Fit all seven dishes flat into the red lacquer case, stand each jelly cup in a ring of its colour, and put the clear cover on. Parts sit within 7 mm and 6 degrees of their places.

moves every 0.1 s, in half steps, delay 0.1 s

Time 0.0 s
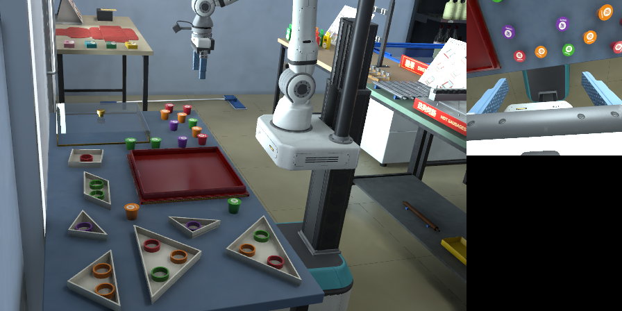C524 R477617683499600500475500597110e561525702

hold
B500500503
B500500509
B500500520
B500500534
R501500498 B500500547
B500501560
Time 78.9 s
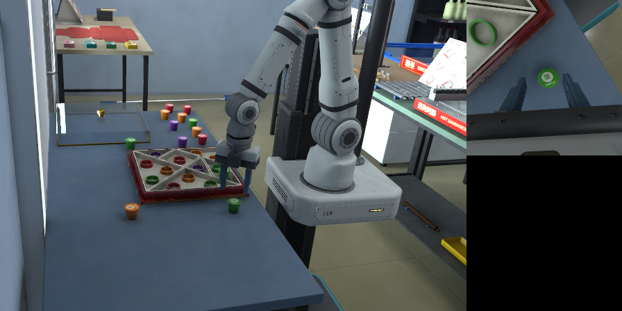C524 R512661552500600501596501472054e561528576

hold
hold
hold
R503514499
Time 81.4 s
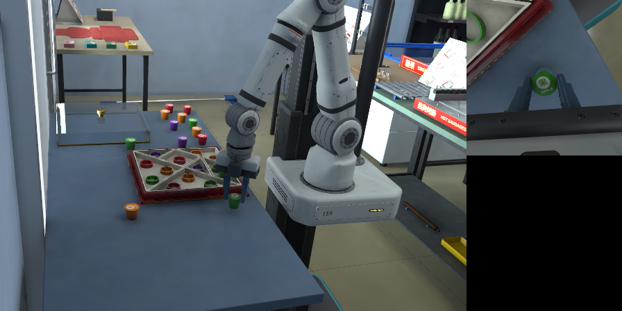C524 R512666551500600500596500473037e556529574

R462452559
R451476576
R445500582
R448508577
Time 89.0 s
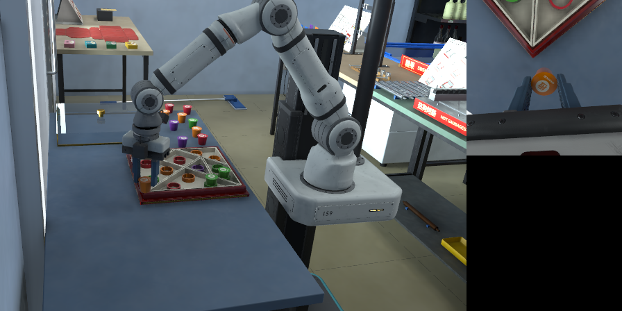C524 R454655545500600500596500473037e526545568

R556504591500500500500
R556506591
R557506594
R555508593
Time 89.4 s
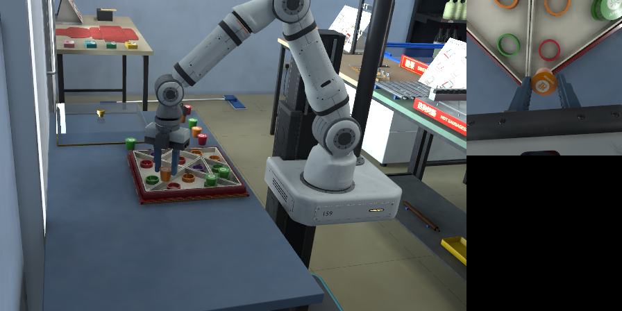C524 R465655563499600500596501473037e534538577

R552510586
R547510574
R537508558
R524508540
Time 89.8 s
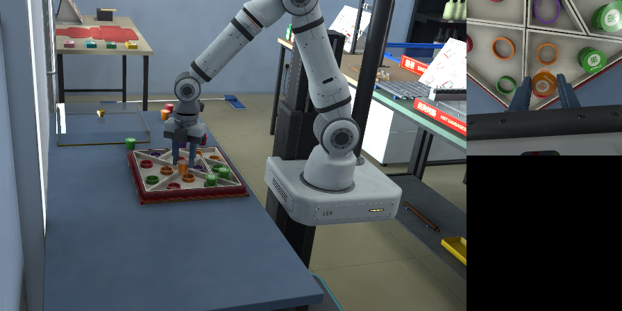C524 R476658580499600500596501473037e541534584

R513506523
R504504509
hold
R500500500
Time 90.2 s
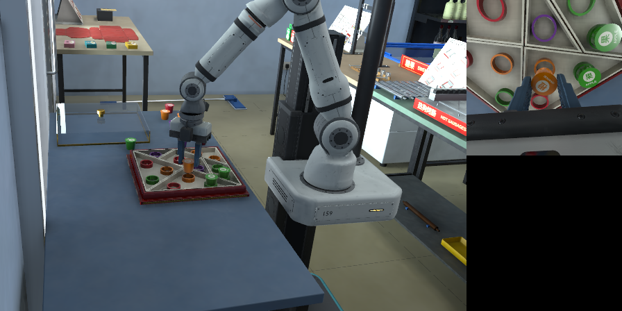C524 R478659584500600500596500473037e542533586

hold
R500500500
R502510501
R503522504
R503530504
R500528500
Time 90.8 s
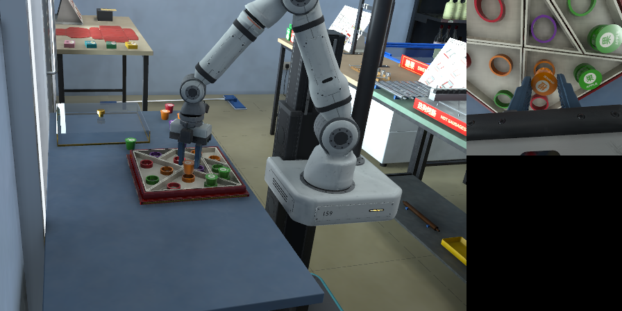C524 R478661585500600500596500473037e541534586

R500522500
R500516500
hold
hold
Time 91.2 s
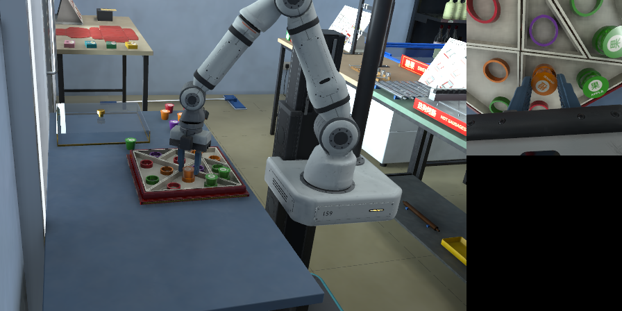C524 R478666585500600500596500473037e537535586

hold
R500500500500500500517
hold
hold
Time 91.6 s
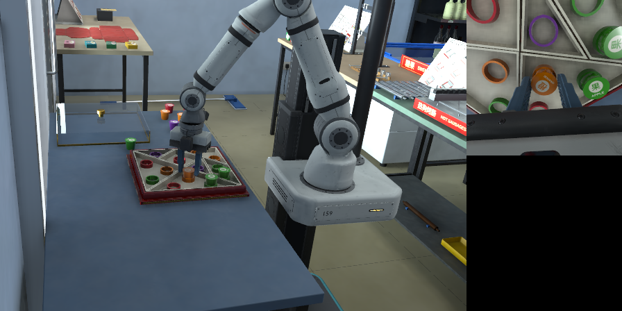C524 R478666585500600500596500473043e537535586

hold
R498496499
R498482499
R497466501
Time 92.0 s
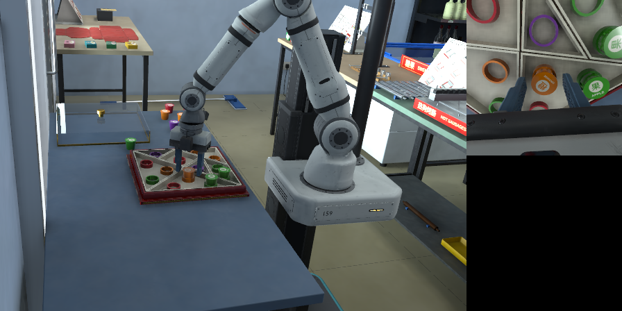C524 R478666585500600500596500473054e537535586

R492454511
R478452525
R455466546
R439484565
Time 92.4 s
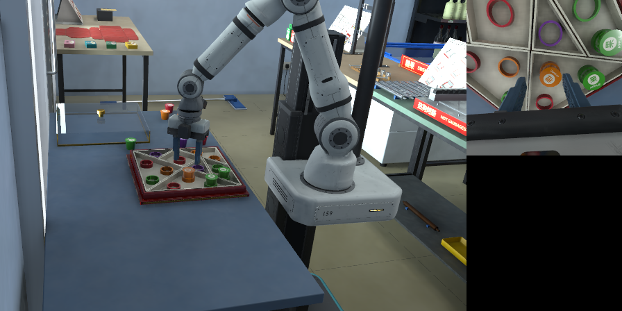C524 R475657588499600500596501473054e542533587

R428498575
R428502575
R428502575
R428504575
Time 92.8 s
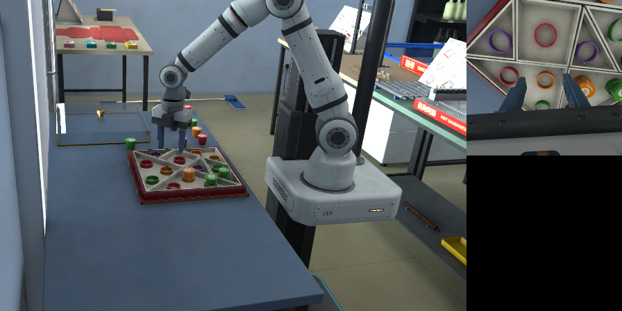C524 R461656603500600500596500473054e534537593

R429506578
R430506576
R428506575
R427506574
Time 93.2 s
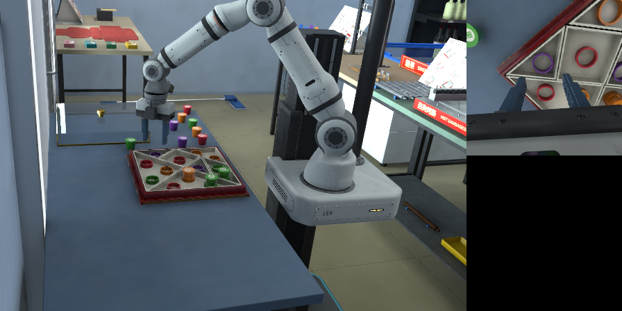C524 R447657618500600500596500473054e523545600

R428508575
R431510574
R438508566
R447508558
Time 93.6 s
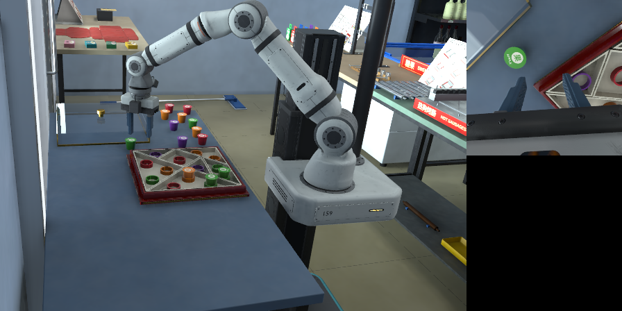C524 R433658633500600500596500473054e513556608

R460506542
R473504529
R486502513
R495500504
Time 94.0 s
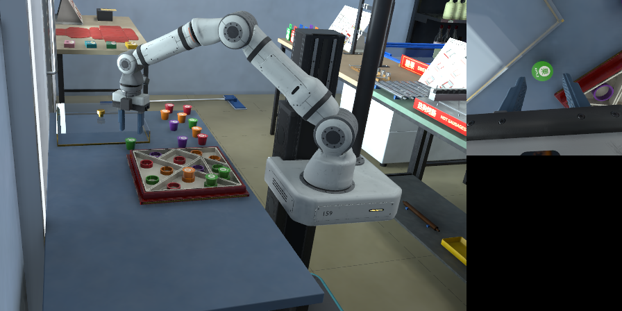C524 R425659641500600500596500473054e506565613

hold
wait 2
R500514500
R502528501
R502540501
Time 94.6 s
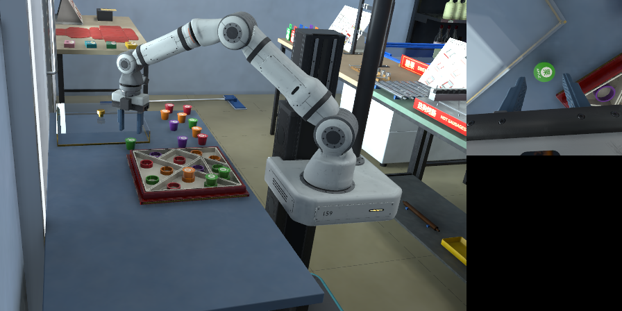C524 R425660642500600501596501473054e506565614

R502538501
R500532500
R500524500
R500512500
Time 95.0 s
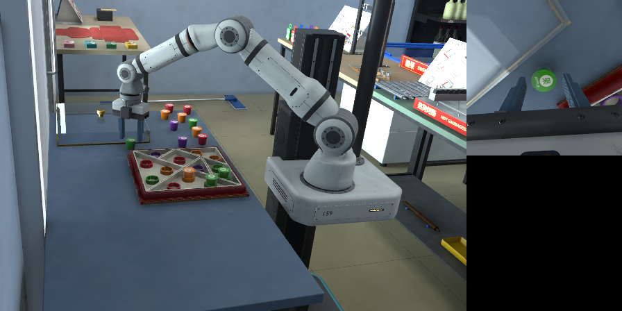C524 R425668642500600500596500473054e504568615

hold
hold
R501500498500500500477
hold
hold
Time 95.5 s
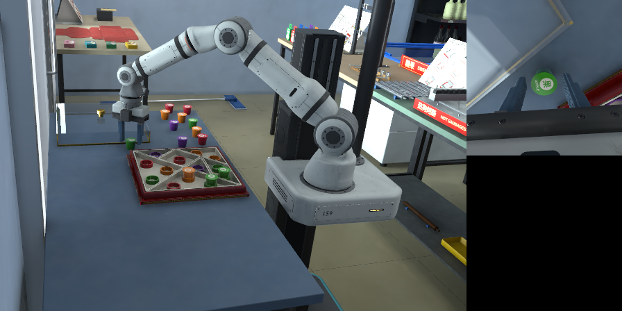C524 R425669642500600500596500473054e504569615

hold
hold
hold
R500498500
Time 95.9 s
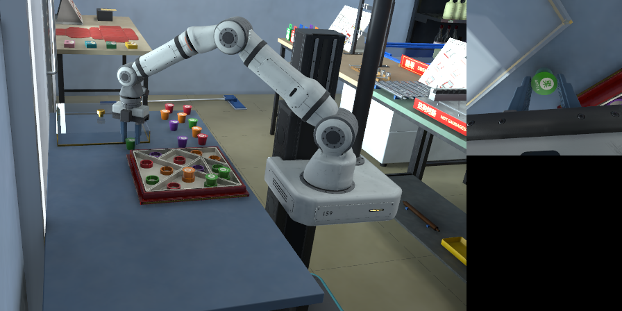C524 R425669642500600500596500473037e504569615

R500490500
R500478500
R500464500
R501452498
R507444483
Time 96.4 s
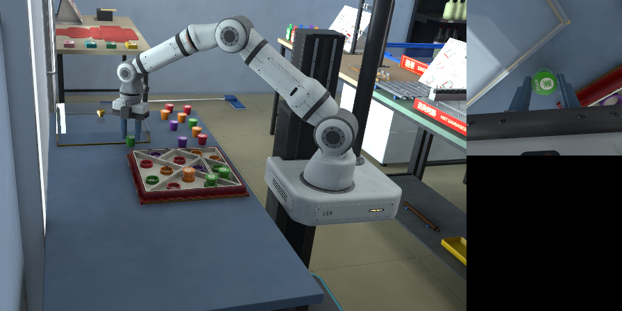C524 R425666642500600501596500473037e505567614

R516440461
R527454433
R537474413
R542494400
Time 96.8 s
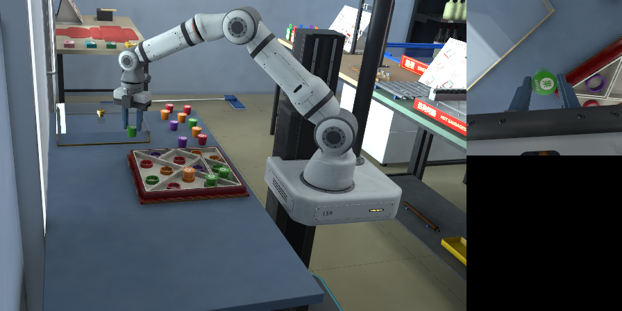C524 R428655635499600501596501473037e510559610

R543500398
R544504399
R544504401
R542504400
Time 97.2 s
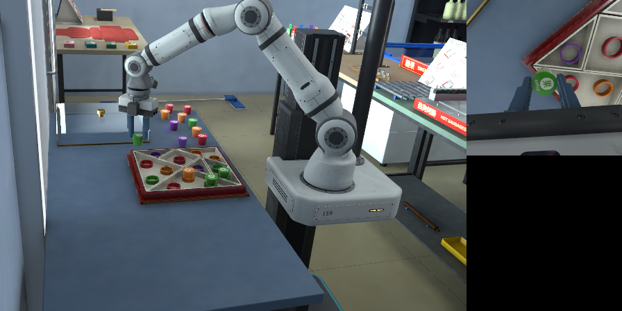C524 R437655615500600501596501473037e516550600

R542506400
R543508398
R544510401
R538508411
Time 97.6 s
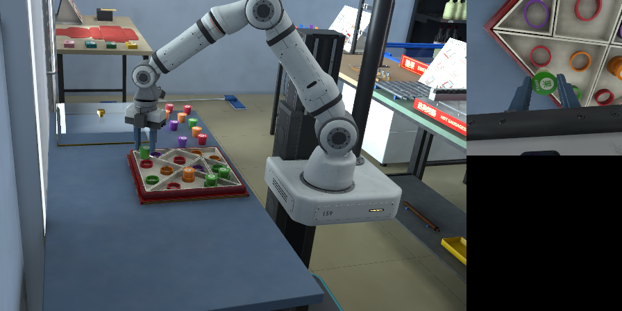C524 R445656594500600501596501473037e522545590

R532508427
R521506448
R514508465
R507506483
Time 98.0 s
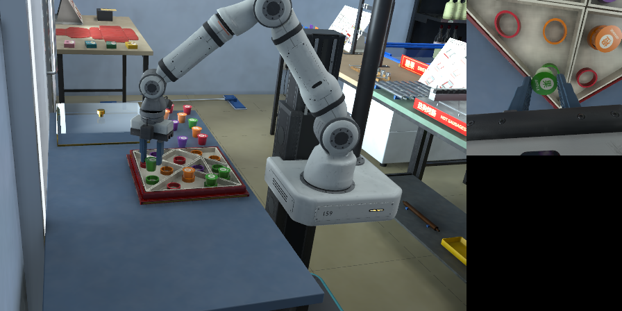C524 R452658579499600501596501473037e525543584

hold
hold
hold
R502510501
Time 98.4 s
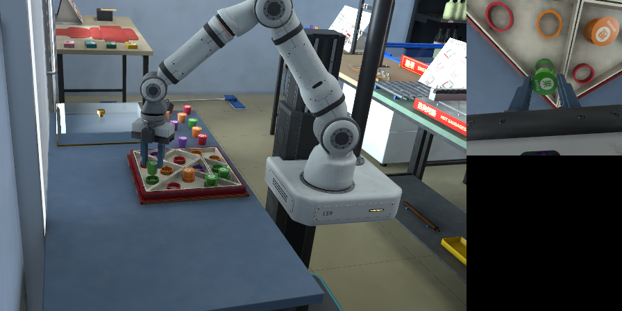C524 R453659577500600500596500473037e525543583

R501522503
R501530503
R500528500
R500522500
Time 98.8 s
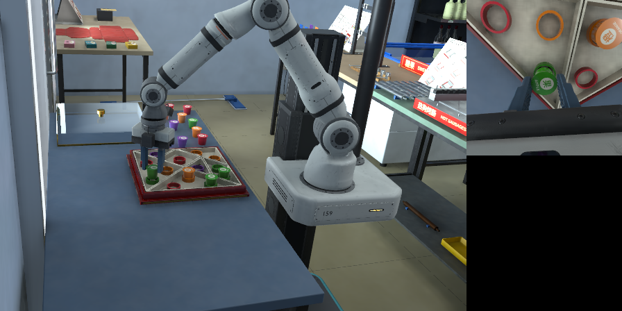C524 R453663577500600500596500473037e523544583

R500516500
hold
hold
hold
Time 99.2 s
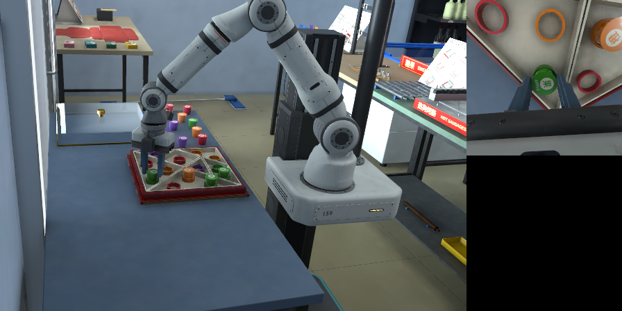C524 R453666577500600500596500473037e522545583

R500500500500500500515
hold
hold
hold
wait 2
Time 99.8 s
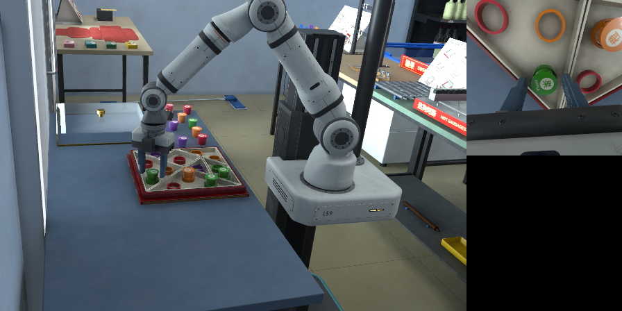C524 R453666577500600500596500473052e522545583

R500490500
R500474500
R500452500
R501432498
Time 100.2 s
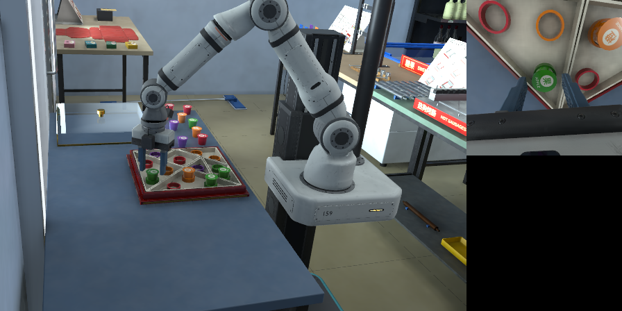C524 R453662577500600500596500473052e523544583

R498426499
R500434500
R500456500
R500478500
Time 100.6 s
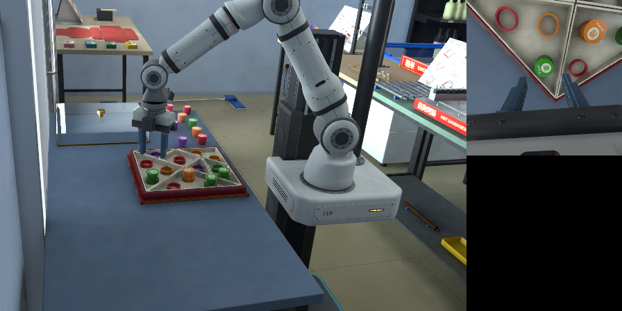C524 R453649577500600500596500473052e529540583

hold
R500500500
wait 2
B496500496
B489500490
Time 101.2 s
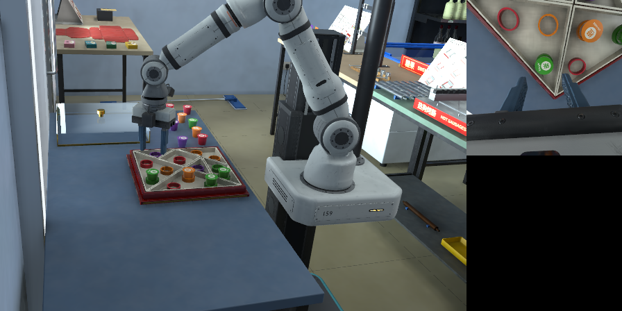C524 R453647577500600500596500473052e531539583

B480500480
B472501469
R499500502 B465501459
B459502450
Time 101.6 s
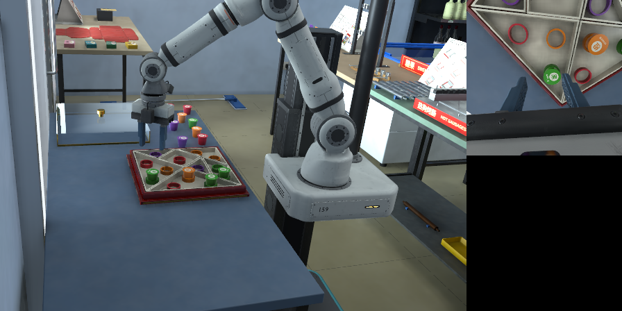C524 R450647587500600500595500470052e529539592

R501500503 B453503443
B449504437
R501500503 B447505433
B447506432
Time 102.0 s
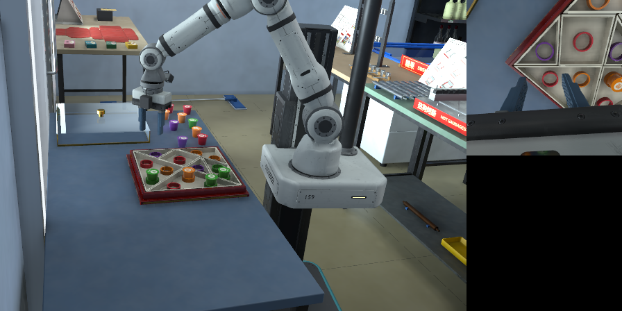C524 R446647619500600500592500461052e524539615

B446508435
B449508440
B453508445
B457511460
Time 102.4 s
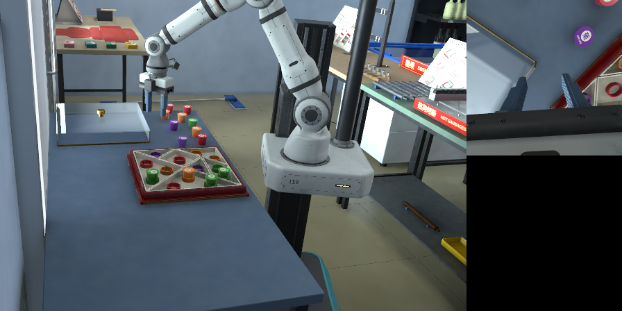C524 R443647662500600500584500446052e520539645

B462511473
B470512479
B477513490
R500498496 B484514499
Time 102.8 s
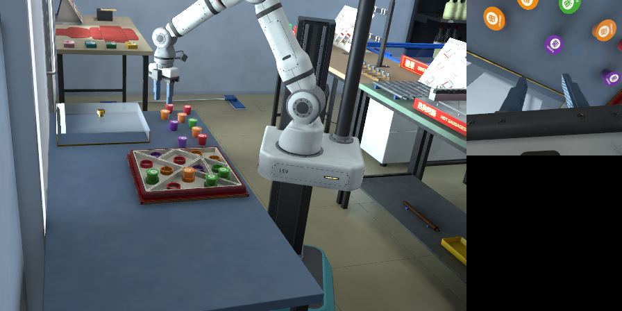C524 R445647692500600500577500436052e519539666

hold
hold
R500500500
hold
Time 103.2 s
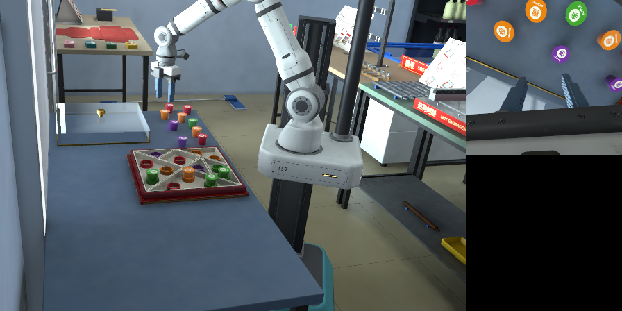C524 R446647696500600500576500435052e520539670

hold
hold
hold
hold
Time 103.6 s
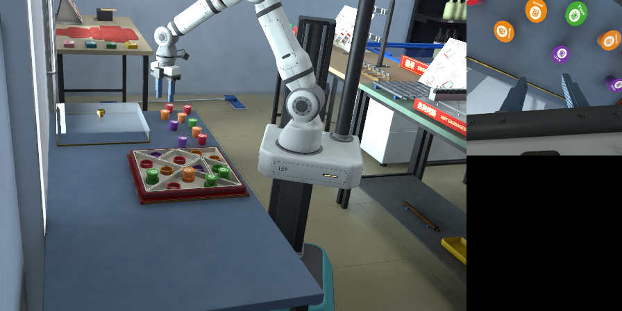C524 R446647696500600500576500435052e520539670

R511516497500500500503 B500500500
R524534493
R536550487
R540556489
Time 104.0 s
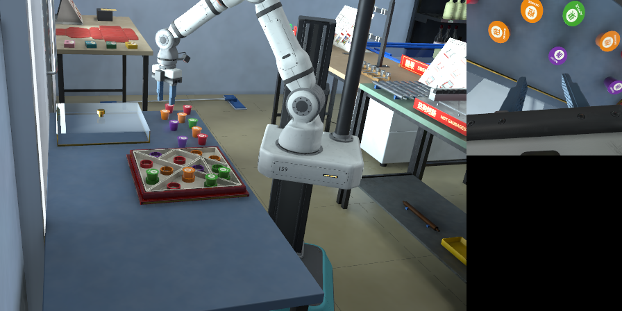C524 R448651694500600500576500436055e520539669

R536548492
R524534493
R513518498
hold
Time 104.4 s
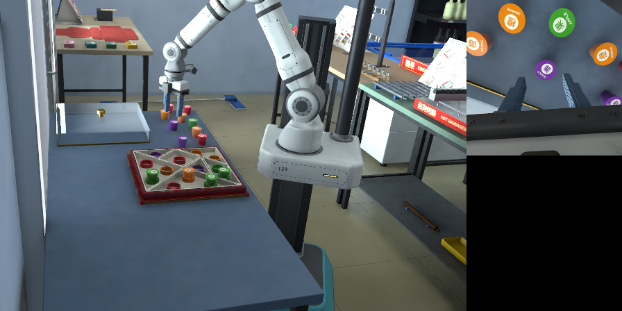C524 R455660693500600500576500436055e520539670

hold
hold
R500512500
R502524501
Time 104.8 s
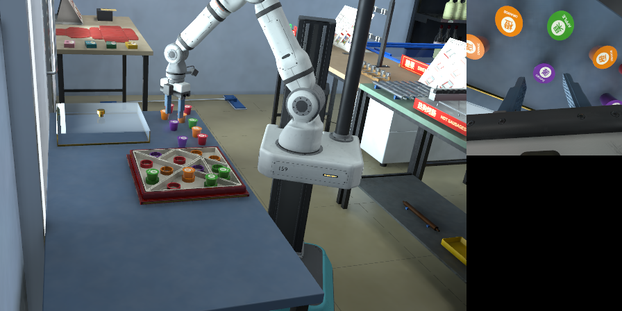C524 R455661693500600500576500436055e519539670

R502534501
R500532500
R500528500
R500520500
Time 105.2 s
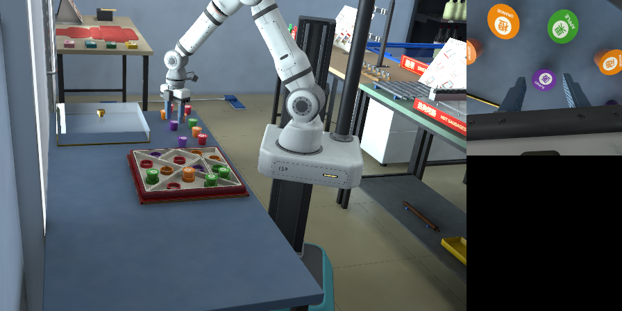C524 R456668694500600500576500436055e516542671

hold
hold
R500500500
hold
hold
R500500500500500500476
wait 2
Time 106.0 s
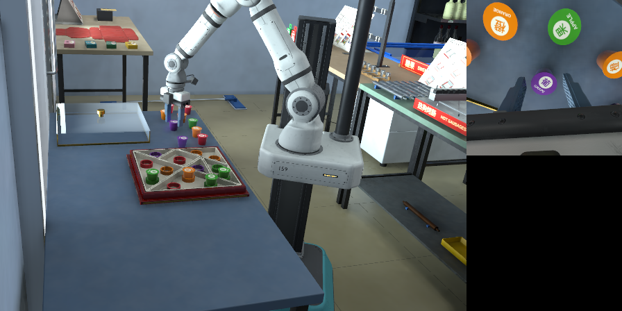C524 R456669694500600500576500436055e515543672

hold
hold
hold
hold
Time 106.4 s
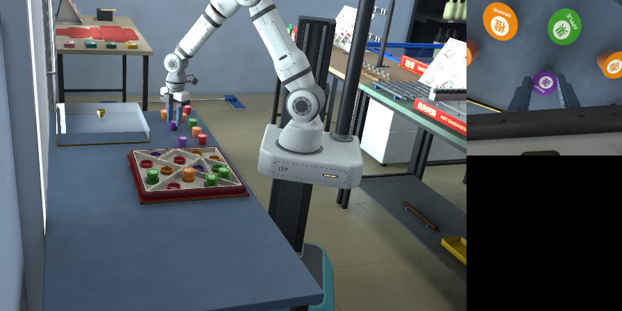C524 R456669694500600500576500436037e515543672

hold
R500494500
R500484500
R499474493
R499468481500498500500
R496468461500496500500
